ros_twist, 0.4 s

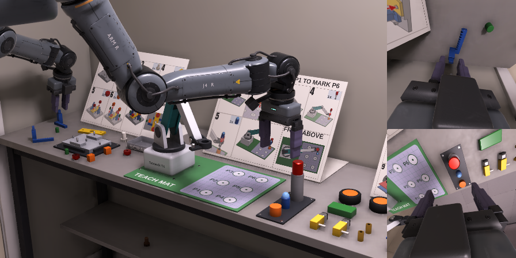R 537 -385 163, 0 0 -100, 0 -100 0, 94. L 436 633 67, -3 29 -96, -100 -9 0, 32. Base. Camera -559 -1399 732, 59 74 -33, 77 -63 -3

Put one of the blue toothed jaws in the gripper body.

right_twist: {linear: {x: 0.000, y: 0.000, z: 0.000}, angular: {x: 0.00, y: 0.00, z: 0.00}}
right_gripper: {position: 0.094}
left_twist: {linear: {x: 0.001, y: -0.001, z: -0.060}, angular: {x: 0.00, y: 0.00, z: 0.00}}
left_gripper: {position: 0.032}
cmd_vel: {linear: {x: 0.000, y: 0.000}, angular: {z: 0.000}}
